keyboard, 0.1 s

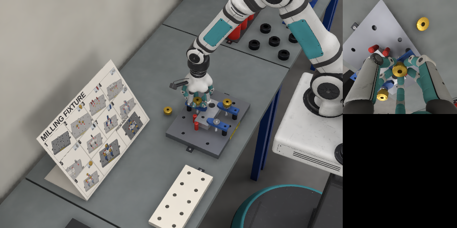R 67 1399 1263, 0 100 0, 53 0 85, 34, tips 0 -25 145, 24 -4 145, 16 18 145, -12 21 145, -24 -6 146. Base. Camera 1497, -2 76 65, 100 2 0

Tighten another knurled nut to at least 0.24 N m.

> d1 z11
